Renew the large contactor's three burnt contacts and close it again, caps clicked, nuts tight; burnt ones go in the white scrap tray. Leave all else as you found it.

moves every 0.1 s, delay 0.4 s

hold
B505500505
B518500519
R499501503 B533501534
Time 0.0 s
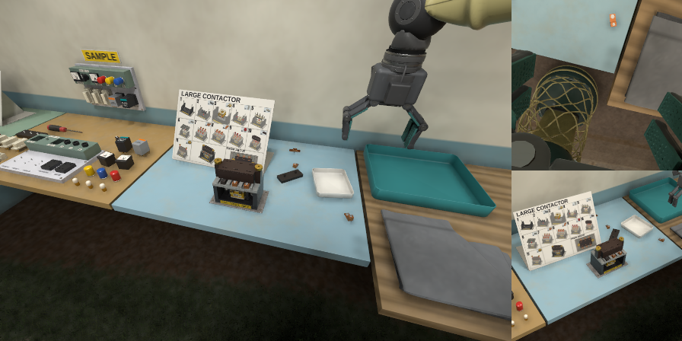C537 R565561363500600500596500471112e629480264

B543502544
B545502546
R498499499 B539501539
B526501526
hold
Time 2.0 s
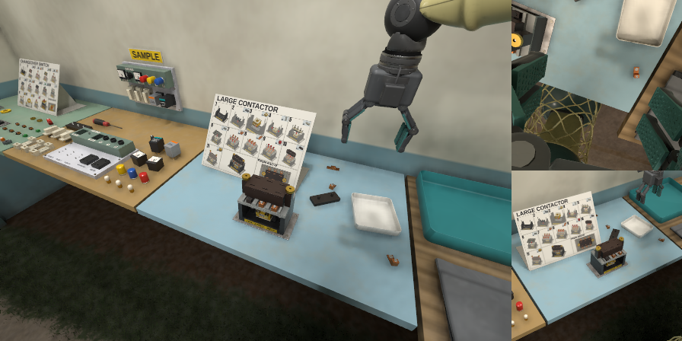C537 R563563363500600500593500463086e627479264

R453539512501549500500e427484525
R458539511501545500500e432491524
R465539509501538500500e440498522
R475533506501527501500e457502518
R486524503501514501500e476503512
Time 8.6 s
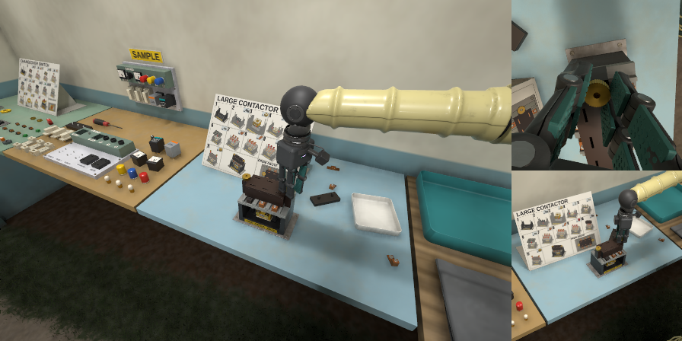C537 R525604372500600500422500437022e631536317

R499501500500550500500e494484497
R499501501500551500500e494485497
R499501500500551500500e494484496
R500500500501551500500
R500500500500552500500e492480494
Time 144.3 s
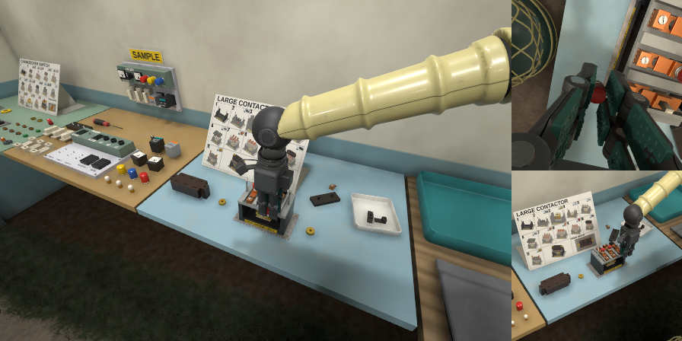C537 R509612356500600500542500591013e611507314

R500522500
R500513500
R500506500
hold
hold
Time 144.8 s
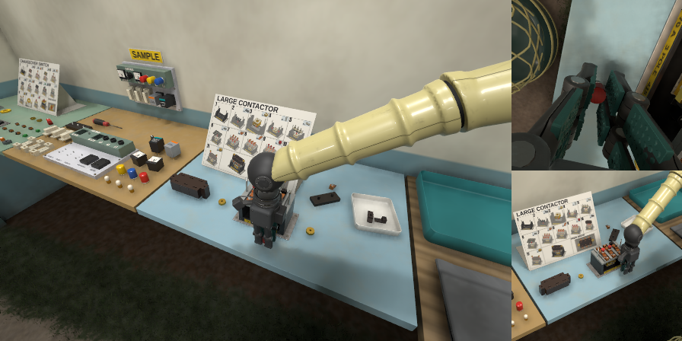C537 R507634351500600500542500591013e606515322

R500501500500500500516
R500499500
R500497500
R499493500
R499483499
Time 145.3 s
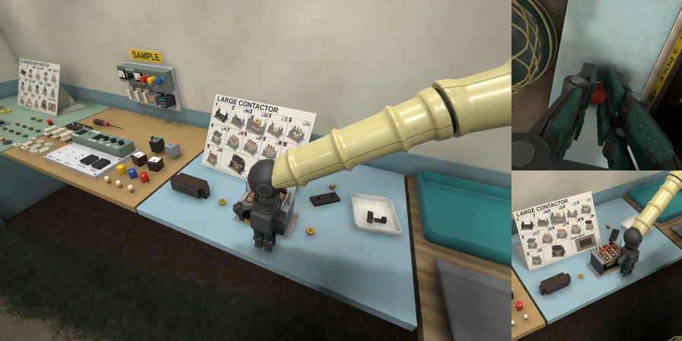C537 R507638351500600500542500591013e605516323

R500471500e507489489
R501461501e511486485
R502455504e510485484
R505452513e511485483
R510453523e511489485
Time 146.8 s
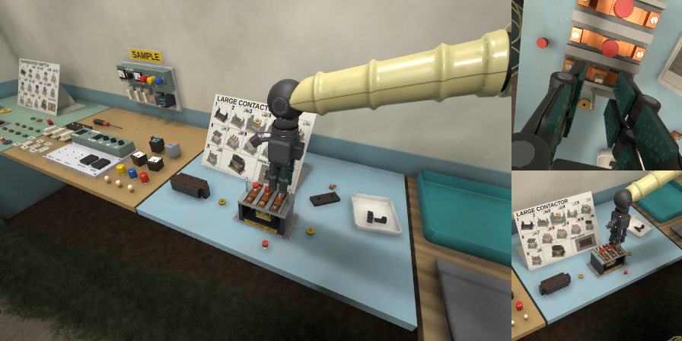C537 R518604375500600500542500591029e615509313

R500503499
hold
hold
R499500500500499500484
hold
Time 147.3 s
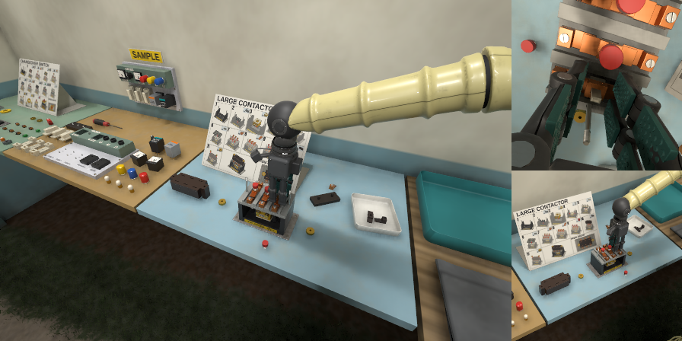C537 R518614375500600500542500591029e614514317

hold
hold
R500499500
R500497500500500500492
R500491500
R500483500
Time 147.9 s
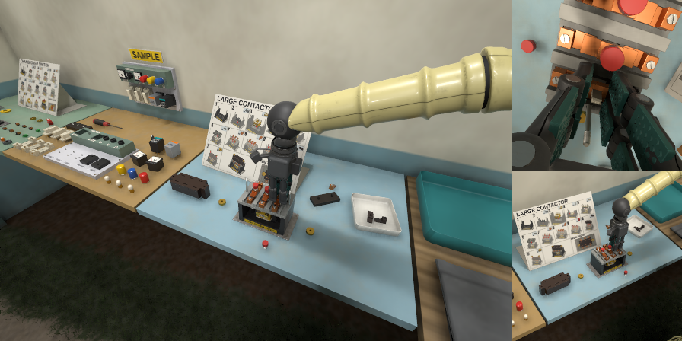C537 R518614375500600500541500591019e614514317

R500475499e502492493
R500469499e503490491
R503468496e505488488
R507473488e509488485
R513484478e516491481
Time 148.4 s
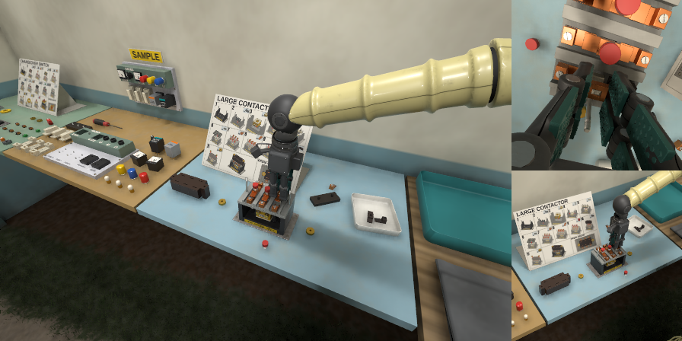C537 R518609375500600500541500591019e615512316

R520496468e524494477
R524510462e528499477
R525522461499500500500e528504479
R521533466e523510487
R515540476e515513498
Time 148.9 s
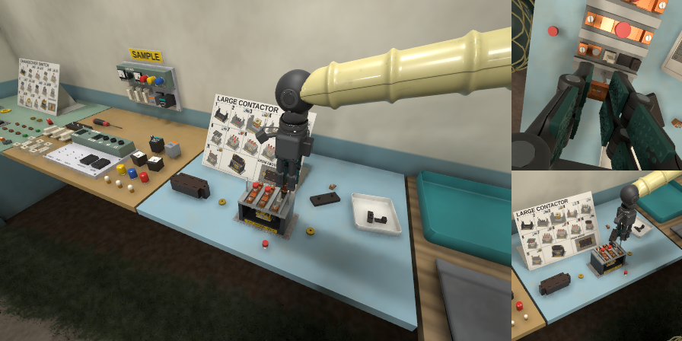C537 R523596368500600501541499591019e620506308

R508544487e506515508
R503546495e500517514
R501545498e496518517
R500541499e496518517
R499535499e496516515
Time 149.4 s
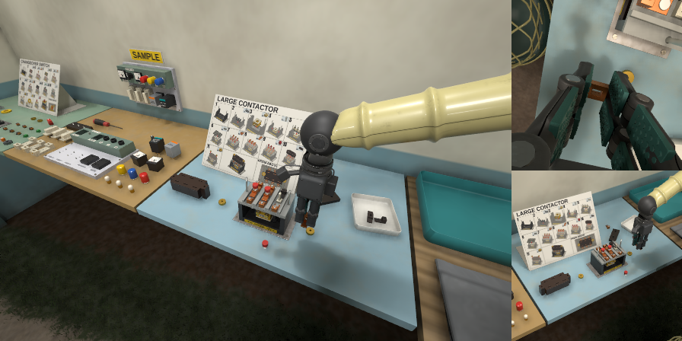C537 R534612351500600500542500591019e633509299

R500528500e496512511
R500518500e498508507
R500509500
hold
hold
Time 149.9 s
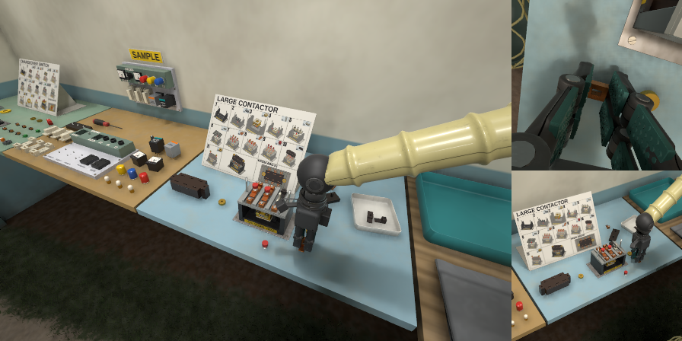C537 R534635350500600499542500591019e631519308

R499501500500500500510
R499500500
R500497500
R500492500
R500482500
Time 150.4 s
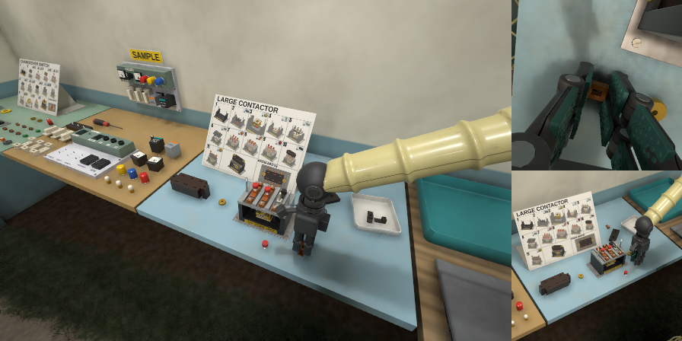C537 R534638350500600500542500591019e631521310

R499471500e504488488
R499460500e505484484
R500453500e505481481
R499451503500500500500e504481481
R496451508500500502500e503485484
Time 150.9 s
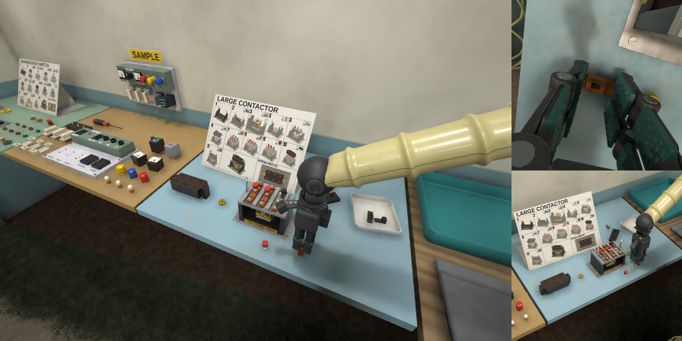C537 R534633350500600500542500591029e631519308

R491451520502500505500e502490489
R487453533503500507500e500496496
R482460545504501510500e498504506
R479471552505501512500e496511514
R480491552506500512500e496518519
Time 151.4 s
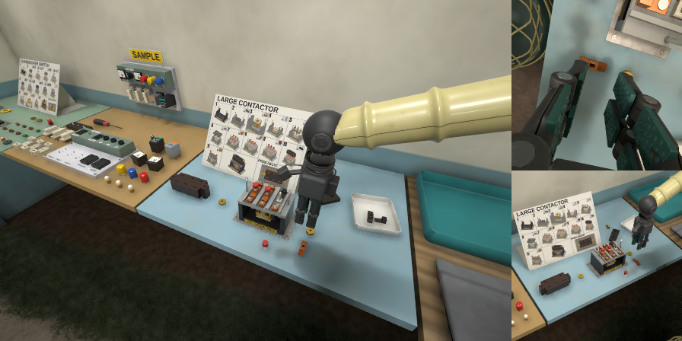C537 R533607353498600501542500591029e634509299

R482509547506500511500e496524522
R487525534504500508500e498524520
R492534520503500505500e499521516
R496534509e500517511
R499529503
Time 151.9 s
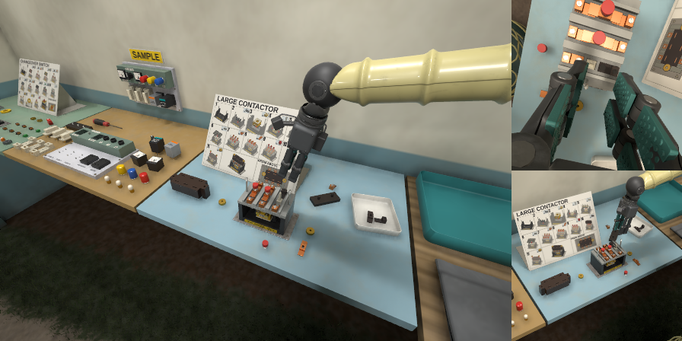C537 R523592378478597509542501591029e632512303

R500519501
R499510500
R499504499
hold
hold
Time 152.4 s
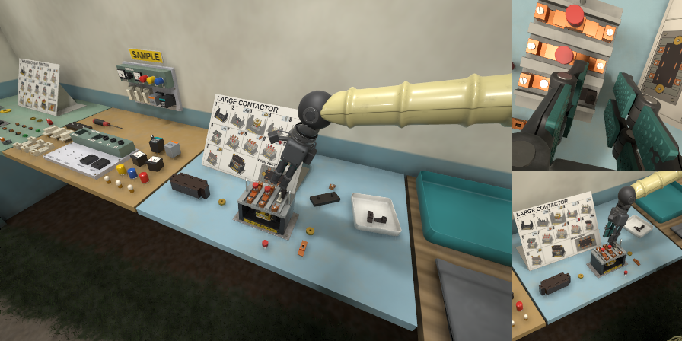C537 R520607385473595512542500591029e631522311

hold
R500501500501500501493
R500502500
R500505500
R500508500
R500510500
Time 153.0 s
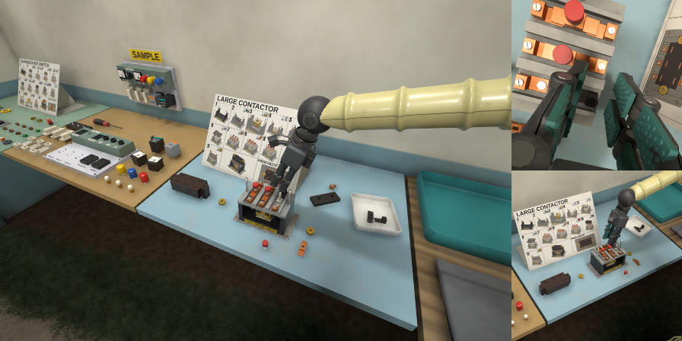C537 R520609385472595513542500591029e631523311

R500509500
R500506500
R499503500e502505502
Re502504501
R500501500
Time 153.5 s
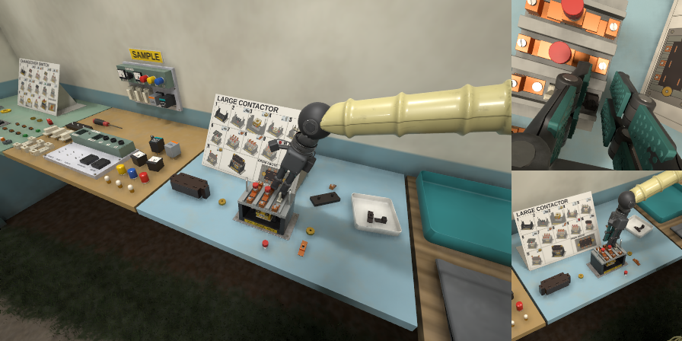C537 R520613385472595513542500591022e631524312

hold
hold
R500500500500500500485
hold
hold
hold
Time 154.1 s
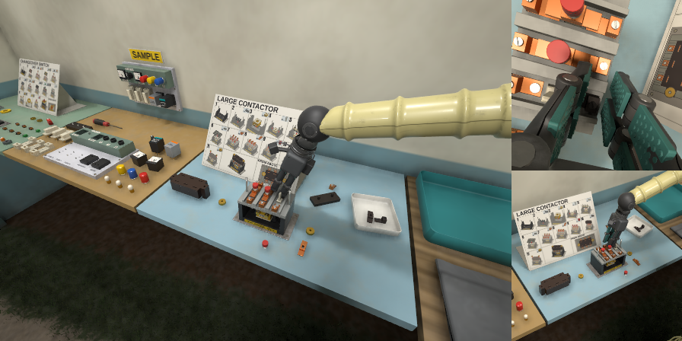C537 R520614385472595513542500591022e631526312

hold
R500497500
R500494500
R500486500
R501477500
R508467500500504500500e506487487
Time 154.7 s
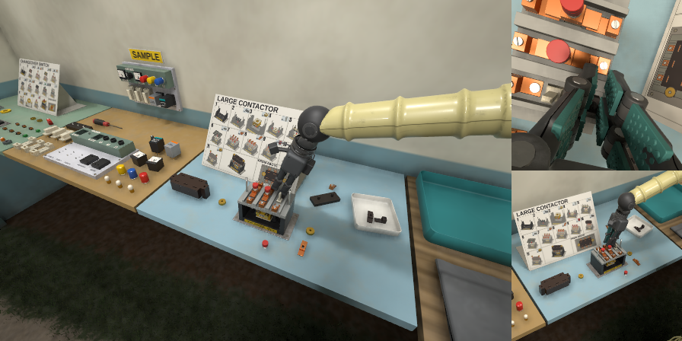C537 R520614385472595513542500591011e631526312

R518463500500509500500e511484480
R533466500500515500500e516481472
R546471501500521500500e520481466
R554481501500525500500e521484464
R557491502500526500500e520488466
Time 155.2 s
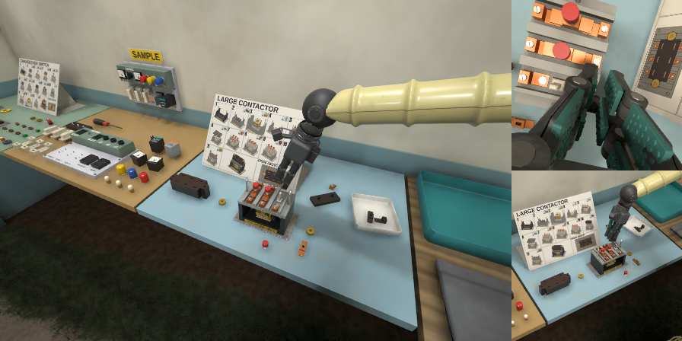C537 R523602386472595515546500589011e633522309

R558501502499527499500e518492469
R558509502499527499500e516495473
R558520501500527499500e515499477
R558530501500527499500e514502481
R559541501500527499500e513506487
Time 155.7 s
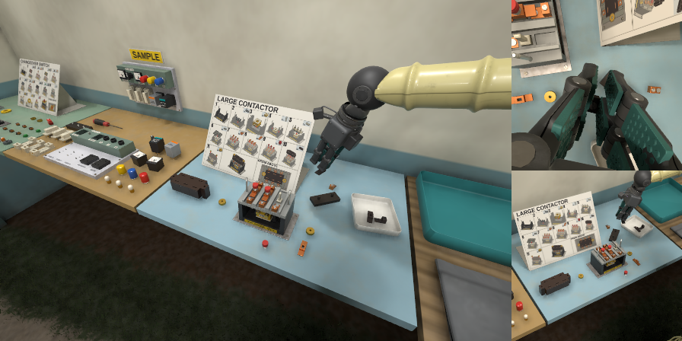C537 R550592387480595525579500561011e644513291

R558546502500527499500e511509492
R557547501500527499500e510511495
R553544500500525499500e508512498
R541536500500519499500e506510501
R529528501500514499500e503508503
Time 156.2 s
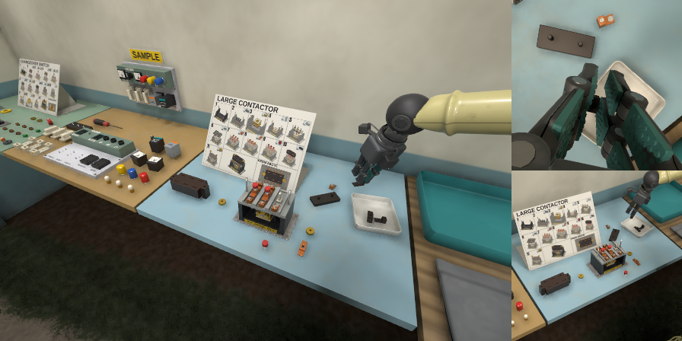C537 R583608387495595531599501514011e653514279

R515516501500508499500
R505508500
hold
hold
hold
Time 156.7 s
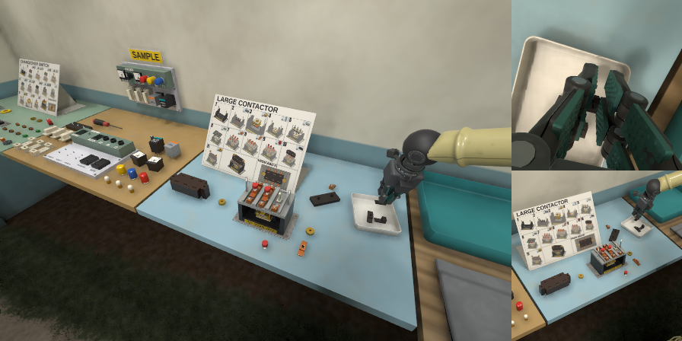C537 R606627388507595530597500477011e657520277

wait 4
R498501499
R498503499
R498507500
R499511500
R500513500
R500512500
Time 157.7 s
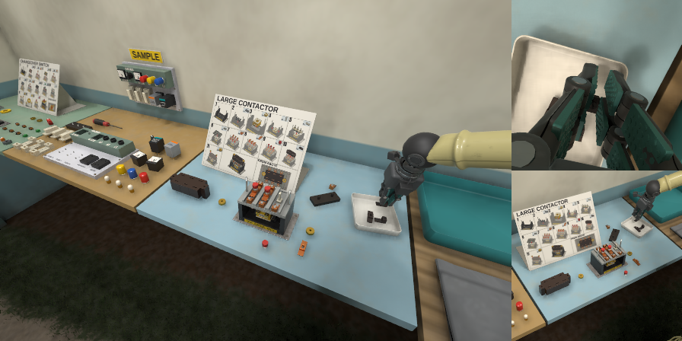C537 R606628388507595530597500476011e657520278

R499508500
R499504500
hold
hold
R500500500500500500511
